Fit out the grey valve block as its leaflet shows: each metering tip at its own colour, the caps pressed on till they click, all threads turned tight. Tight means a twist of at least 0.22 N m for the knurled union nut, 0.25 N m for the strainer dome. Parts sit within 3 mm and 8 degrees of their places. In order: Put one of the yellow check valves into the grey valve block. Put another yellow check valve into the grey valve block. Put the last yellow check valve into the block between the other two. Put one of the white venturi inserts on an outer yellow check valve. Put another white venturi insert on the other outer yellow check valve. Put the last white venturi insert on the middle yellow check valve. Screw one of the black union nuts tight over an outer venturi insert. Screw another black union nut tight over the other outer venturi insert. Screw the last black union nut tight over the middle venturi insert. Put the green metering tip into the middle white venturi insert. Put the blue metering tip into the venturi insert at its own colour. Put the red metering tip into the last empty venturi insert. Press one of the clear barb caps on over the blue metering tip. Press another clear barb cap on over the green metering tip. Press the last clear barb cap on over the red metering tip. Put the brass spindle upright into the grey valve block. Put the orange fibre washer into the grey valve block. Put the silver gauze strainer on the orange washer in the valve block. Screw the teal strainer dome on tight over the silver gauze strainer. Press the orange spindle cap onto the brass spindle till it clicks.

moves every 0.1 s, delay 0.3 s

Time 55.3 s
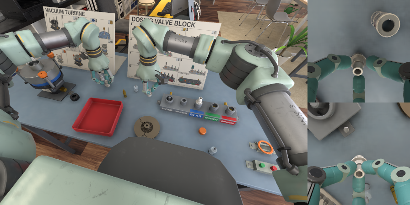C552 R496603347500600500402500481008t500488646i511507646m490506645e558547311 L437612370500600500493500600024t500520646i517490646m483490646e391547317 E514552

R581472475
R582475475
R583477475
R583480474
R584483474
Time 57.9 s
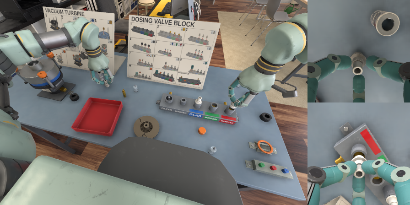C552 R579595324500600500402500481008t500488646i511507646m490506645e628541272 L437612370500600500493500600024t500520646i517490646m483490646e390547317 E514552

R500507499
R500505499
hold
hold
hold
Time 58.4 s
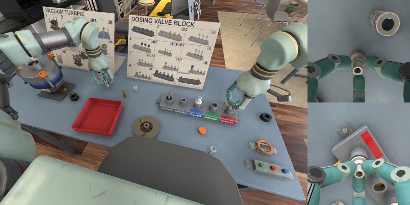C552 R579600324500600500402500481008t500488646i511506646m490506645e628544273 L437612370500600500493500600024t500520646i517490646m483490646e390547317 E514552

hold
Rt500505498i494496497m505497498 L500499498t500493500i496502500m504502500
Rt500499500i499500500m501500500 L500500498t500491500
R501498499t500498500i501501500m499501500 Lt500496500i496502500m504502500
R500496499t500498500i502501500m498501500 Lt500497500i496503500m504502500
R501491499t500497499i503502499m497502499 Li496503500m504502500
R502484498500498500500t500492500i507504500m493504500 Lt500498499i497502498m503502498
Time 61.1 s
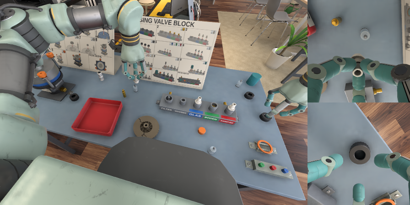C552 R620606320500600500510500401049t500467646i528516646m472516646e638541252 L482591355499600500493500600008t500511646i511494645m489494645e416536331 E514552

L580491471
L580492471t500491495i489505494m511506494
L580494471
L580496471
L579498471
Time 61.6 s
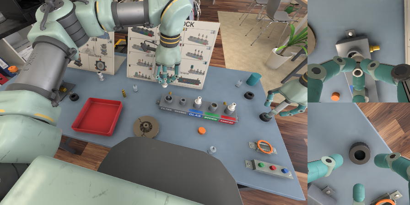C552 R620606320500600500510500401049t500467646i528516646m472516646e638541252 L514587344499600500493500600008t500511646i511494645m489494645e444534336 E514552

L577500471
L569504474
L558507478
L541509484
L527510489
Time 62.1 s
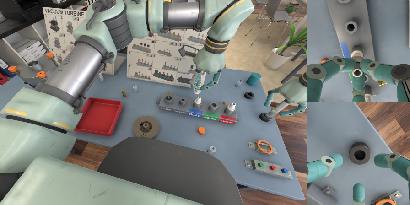C552 R620606320500600500510500401049t500467646i528516646m472516646e637541252 L545586334499600500493500600008t500510645i511493645m489494645e475532332 E514552

L514508494
hold
L501501498
hold
hold
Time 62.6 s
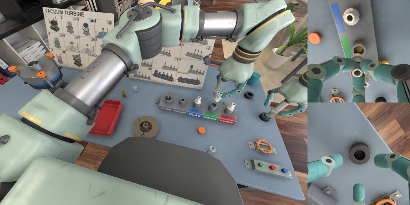C552 R619606320500600500510500401049t500467646i528516646m472516646e637541253 L562589328499600500493500600008t500510645i511493645m489494645e492534325 E514552

hold
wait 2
R498498499 L497499499
R497498499 L496499500
hold
hold
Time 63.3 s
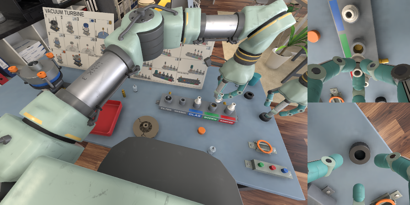C552 R620606320500600500510500401049t500467646i528516646m472516646e637541252 L563590328499600500493500600008t500510645i511493645m489494645e492535325 E514552

R498498500
hold
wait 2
R502504500500490500500 L498506499
R505510500500482500500 L498513500
R505518500500482500500 L498519500
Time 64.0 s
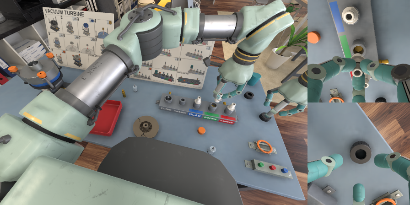C552 R619606321500600500510500401049t500467646i528516646m472516646e637541253 L562590328499600500493500600008t500510645i511493645m489494645e492535325 E514552

R503522500 L499519500e502519502
R501522499 L499516499m512505494
R499518499 L499512499
R499514498 L498510499
R499509499 L498509499
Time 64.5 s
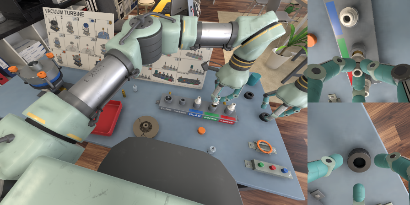C552 R621612321500600499526500404049t500467646i528516646m472516646e637543253 L562596328499600500493500600008t500510645i511493645m489494645e492539326 E514552

R499505499 L498507499
L499505499
L499503499
hold
hold
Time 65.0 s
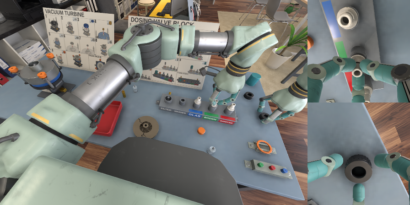C552 R621617321500600500527500404049t500467646i528516646m472516646e637546253 L562600328499600500493500600008t500510645i511493645m489493646e492543326 E514552

hold
R499499499t500508500i493496500m507496500 Lt500496498i494503497m506503497
R499500499t500502500i498499500m503499500 L499498499t500499500i499500500m501500500
Rt500509497i489494496m512493496 Lt500502500i501499500m499499500
Rt500505500i496498500m504498500 L498496499t500503500i502499500m498499500
Rt500503501i498499501 L498491499t500504500i503498500m497498500
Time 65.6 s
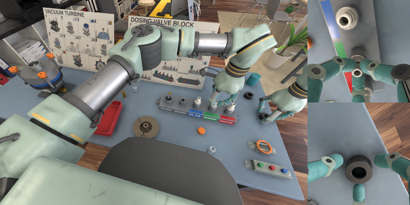C552 R621617321500600500527500404046t500469646i527515646m473516646e637546253 L562601328499600500493500600008t500510645i511493645m489493646e492544326 E514552

Rt500503499i495497499m505497498 L497483499501499500500t500509500i507496500m492496500
Rt500511495i484491492m516490492 L489471500501494500500t500517501i514492501m486492501
R498498499t500519490i476486485m524485485 L477462502501487500500t500516501m487493501
R498491499t500518491i477487486 L456460505501480499500i509495500
R497483499500498500500i478487488 L437465507501475499500i504498500
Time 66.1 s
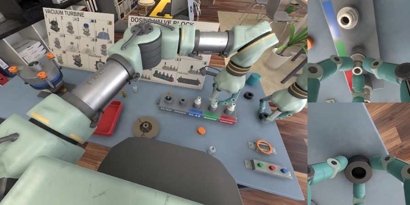C552 R621618321500600500527500404035t500474647i522513646m479513646e637546253 L562599328499600500493500600019t500516646i515491646m485490646e492542326 E514552

R491471500501488500500m523487487 L422474509501472499500
R483462500501476500500 L415482510501471500500t500501500
R469453501500461500500 L412489510501470500500e420505518
R457448502500451499500 L412494510501470501500
R446446503500443499500 L411498510501470501500
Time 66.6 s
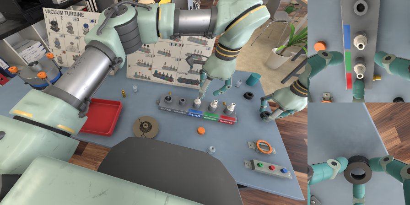C552 R620614321500600500530500404031t500475645i520512645m480512645e637544253 L546586330500600502469498595048t500532647i528484646m472484647e475535332 E514552

R439446504500440500500 L411501511501470501500
R434449504500439500500 L411503510501470501500m499500500
R433454504500440500500 L411505510501470501500
R437464503500446500500 L412506510501471501500
R445475502499454500500 L412508510501471501500
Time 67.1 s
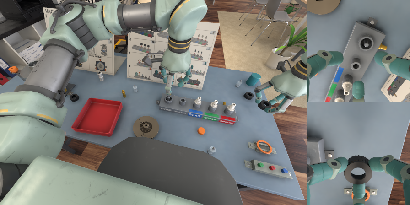C552 R605596322500600501580500440031t500476645i520512645m480512645e634533258 L512584335499600504434497575049t500533647i528484647m472483647e443537337 E514552

R459490501499465500500 L413509510501471501500
R472501501500475501500 L413510509501470502500
R485505500500485501500 L413511509501470502500
L414512509501470502500
L414513509501470502500
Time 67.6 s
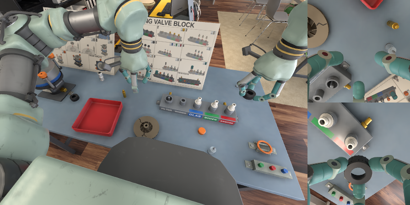C552 R583583324500600500600500506031t500476645i520512645m480512645e626523268 L479587339497600504410496543049t500533647i528484647m471483647e412541330 E514552

L414515510501471502500
L414516510501471502500
L415518510501471502500
L416520510501471502500
L419521509501471502500
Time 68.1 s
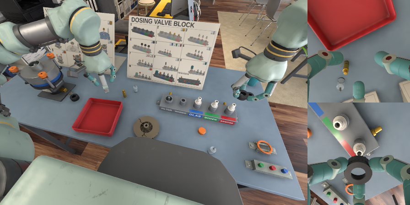C552 R579584324500600500598501519031t500476645i520512645m480512645e625523270 L445592343494600504400494505049t500533647i528484647m471483647e385545313 E514552

L428521508501474502500
Rm522485486 L440520506501478502500
L457519504501483502500
L472516502500488502500
L485510501
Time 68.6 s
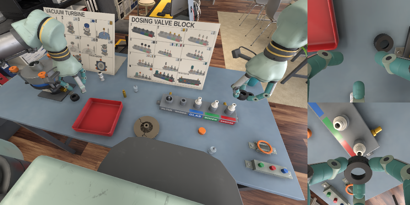C552 R579584324499600500598501519031t500476645i520512645m480512645e625523270 L413600347491600501406492467049t500533647i528484647m471483647e371550295 E514552

hold
hold
L500499499
hold
hold
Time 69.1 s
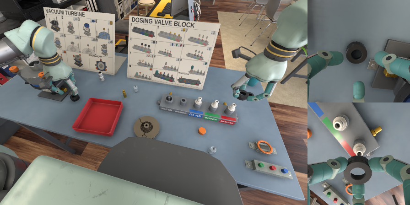C552 R579584324500600500598500519031t500475645i520511645m480511645e625523270 L401606349489599500413491452049t500533647i528484647m471483647e368552291 E514552

hold
hold
R502499498 L503498499
Rm523487487
L503498498
hold
R501499499
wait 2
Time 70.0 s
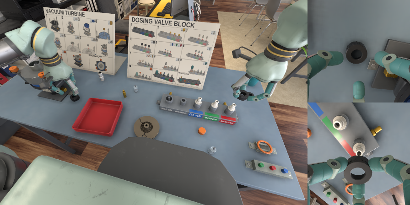C552 R579584324500600500598500519031t500475645i520511645m480512645e625523270 L402607349489599500413490452049t500533647i528484647m471483647e368552291 E514552

R501509499 L500504499
R501520499 L500511498501499500500
R502533499 L500518498
R502541499 L500523498
R501540499 L501522499
R501535498 L501519499
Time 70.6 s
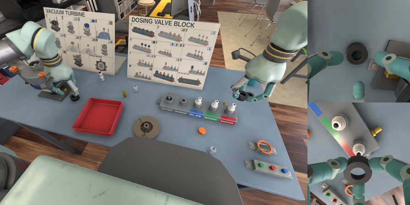C552 R579586324500600500598500519031t500475645i520511645m480512645e625525270 L402608349489599500413490451049t500533647i528484647m471483647e368552291 E514552

R501526498 L501513499
R501519498 L500509499
R500512499
R500508499
hold
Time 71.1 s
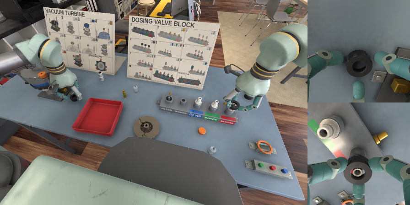C552 R580601324500600500598500519031t500475645i520511645m480512645e627533272 L402616349489599500413491451049t500533647i528484647m471483647e368554290 E514552

L501499499
Rt500516493i478487486m522485487
hold
hold
R501502498500509500500
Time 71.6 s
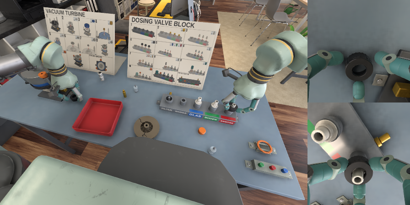C552 R580604324499600500598501519031t500476644i520512645m480513645e627535273 L401618349489599500413491451049t500533647i528484647m471483647e368554291 E514552

R501501497500519500500
R501501497500527500500
R501501497500531500500
R501499497501532500500 Li501499500
R500498497501533500500
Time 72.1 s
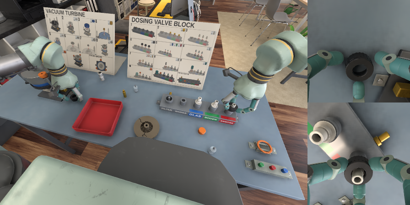C552 R580604324499600500599501512031t500476645i520511645m480512645e627535273 L402618349489599500413491451049t500533647i528484647m471483647e368555291 E514552

R500499498501533499500
R500499498500531500500
R500499499500523500500
hold
hold
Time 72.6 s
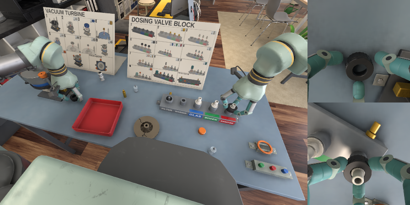C552 R580604323499600501595501470031t500475645i520511644m480511645e628537272 L402618349489599500413491451050t500533647i529483646m471483647e368554290 E514552

Rt500518492i478489487m521486487
hold
hold
R501499499500512500500
R501499499500525500500
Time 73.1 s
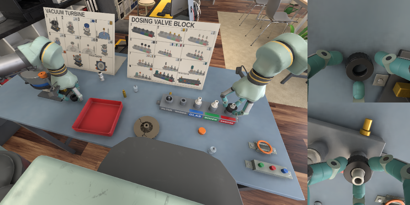C552 R580604324500600500587501451031t500475645i520511644m480511645e628538272 L401618349489599500413491451050t500533647i529483646m471483647e368554290 E514552

R500499499500545500500
R500499499500561500500
R500499499500572500500
R500499499500577500500
R500499499500579499500
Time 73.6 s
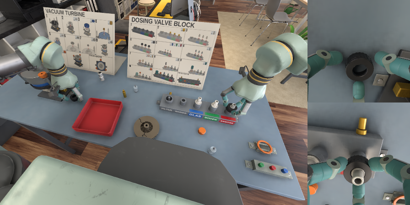C552 R580604324500600500575500434031t500475645i520511644m480511645e628539272 L402618349489599500413491451050t500533647i529483646m471483647e368554290 E514552

R500499499500580499500
R500499500500580500500
R501499500500580500500
R501499500500580500500 Li500501500
R501499500500580500500e498514504
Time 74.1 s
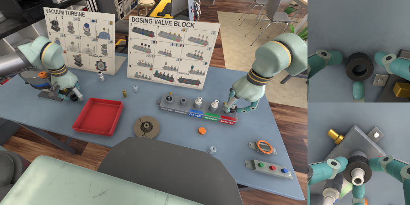C552 R579605324500600500486500401031t500475645i520511644m480511645e628544273 L402618349489599500413491451050t500533647i529483646m471483647e368554290 E514552

R501499500500580500500
R501499500500580500500
R502499500500580500500
R502499500500580500500
R502499500500580500500
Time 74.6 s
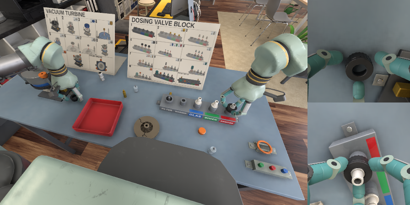C552 R579605324500600500406500465031t500475645i520512644m480512645e628550273 L402618349489599500413491451050t500533647i529484646m471483647e368555290 E514552

R502499499500577500500 Li500499500
R502499499500557500500
hold
R502499499500514500500
hold
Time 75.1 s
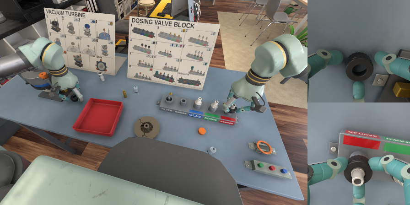C552 R579605324500600500424500564031t500475645i520511645m480512645e628557274 L402618349489599500413491451050t500533647i529484646m471483647e368555290 E514552

hold
Li500500501
R501499499m521484487
hold
hold
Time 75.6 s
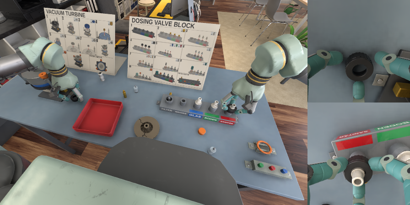C552 R579605324500600500446500584031t500475645i520511645m480512645e627560274 L402618349489599500413491451050t500533647i529483646m471483647e368555290 E514552

hold
R502499498500498500500t500515494i481490490m518487490 L500500499t500497500i497502500m503502500
R502499498500494500500t500506498i491495497m508494497 Lt500489500i495503500m510505500
R502499498500483500500t500499500i501500500m499500500 Li495503500m505503500
R502499498500470500500t500498500i501500500m499501500 Lt500495500i495503500m505503500
R502500498500451500500i501500500m499501500 Li495503500
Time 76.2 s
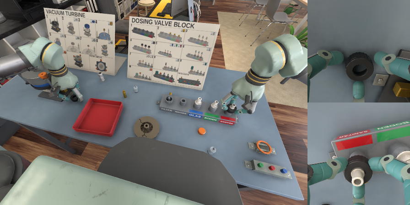C552 R579605324500600500445500584032t500475645i520512645m480512645e627560274 L402618349489599500413491451046t500531647i527484647m473484647e368555290 E514552

R502500497500436500500 Lt500495498i495503498m507504497
R501499497500425500500i500498499 Lt500486494i486508493m516510492
R501499498500420500500 L500498498t500480491i478512488m524514487
R500498498500418501500m501500499 L500492498t500482492
R501499498500418501500i499498499 L502483498500501500500
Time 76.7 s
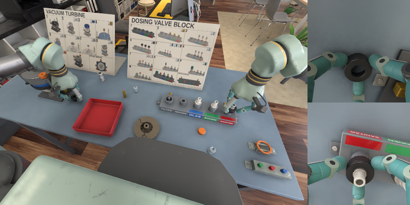C552 R580606324500600500410500544037t500473645i523514646m477513645e628556274 L401619349489599500413491451034t500524647i522487647m478487647e368555290 E514552

R501499498500418501500m502500499 L508474498500506500500m522513488
R501499498500418500500i499499500 L518466497500512500500i479511489
R501499499500417500500m503500499 L533462494500518500500
R501499499500417500500 L547459492500523500500
R501499499500417500500i500501500m504500499 L558460490500526500500t500484493i480511490m521513489
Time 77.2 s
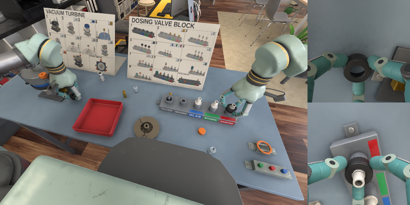C552 R580606324500600500419500441037t500473645i523512644m476513645e628549273 L402614348489599501412491453031t500522646i522488646m479488646e368554290 E514552

R501498499501418501500 L564462490500528500500
R501499498500418501500 L567465489500529500500
R501499498500418501500 L567468489500528500500
R501499499500417500500m503499499 L561473489500525500500
R501499499501417500500 L552477491500521500500
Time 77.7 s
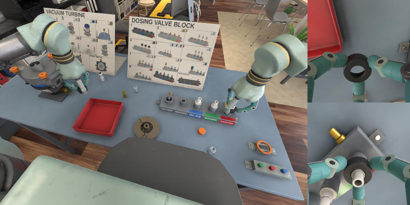C552 R580606324500600500516500401037t500473645i522513645m477513645e628543273 L421600346490599504402491483031t500522646i522488646m479488646e372551298 E514552

R500498499501417500500t500501499 L540483492500516500500
R500498499500417500500t500502499 L528487494500512500500i480510490m520513489
R500498499500418500500 L517492496
R500499499500418500500m502499500 Lt500485493
R500499499500418500500t500502500
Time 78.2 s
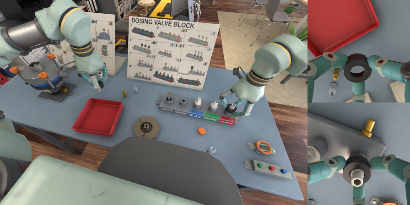C552 R580606324500600500595500470036t500472645i522513645m478513644e627538272 L442591343491599507401491513031t500522646i522488646m479488646e383546311 E514552

R500499498500417500500i500499500
R501499499500417500500t500502500m501500500
R500499499500421500500
R500499499500442500500m500501500
R500499498500466500500 Lt500484493i480511490m521512489
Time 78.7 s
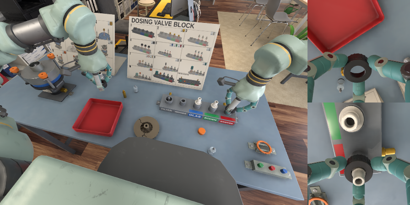C552 R580606324500600500570500572036t500473645i523514645m479512645e626533272 L445589342492599507402491518031t500522646i522487646m479488646e386545314 E514552

Ri499497499
hold
Ri499496499
Ri498496499
Rt500497501i503500502m500499502
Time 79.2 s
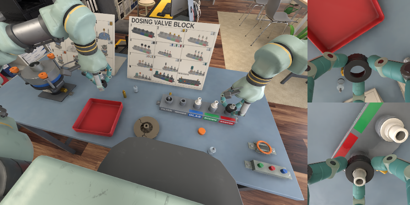C552 R580606324500600500516500599036t500474645i523514645m479513645e626531272 L445589342492599507402491518031t500522646i522488646m479488646e386545313 E514552

R500499499500502500500i503502502m501499502
R499499499500504500500
R499499499500506500500t500503499i494498498m504497498
R499499499500510500500t500512496i483491493m514492493
R499499499500519500500t500520492i475486487m523487486
R499498499500532500500t500518492i475486486m525486485
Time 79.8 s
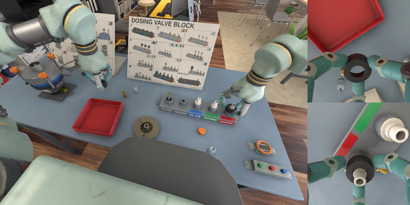C552 R579606324500600500517500599039t500472646i526515647m479512647e626531272 L445589342492599507402491518031t500522646i522488646m479488646e386545314 E514552

R500498499500549500500t500511496i483491492m518490491
R500498499500564500500m517490492
R500498499500574500500i483492493
R500498499500578500500
R500498499501580500500t500513495i482492492m518490490
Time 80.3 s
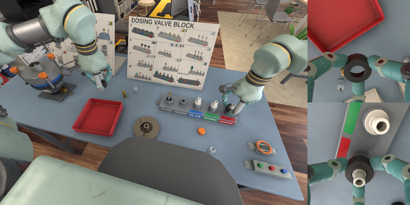C552 R579606324500600500552500585032t500476645i522512645m480511646e626532273 L445589342492599507402491518031t500522646i522488646m479488646e386545313 E514552

R500498499501580500500t500515493i479490489m521489488
R500498499501581500500t500517492i477489488m523488486
R500498499500581500500t500518492i476489487m524487485
R501498500500581500500
R501498500500581500500
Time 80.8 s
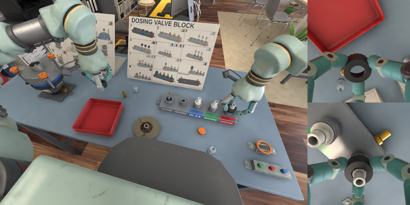C552 R579606323500600500600500498032t500476645i522512645m480511646e627536272 L445589342492599507402491518031t500522646i522488646m479488646e386545314 E514552

R501498499500581499500
R501498499500581499500
R501498499500581500500
R502498499500581500500
R502498499500581500500
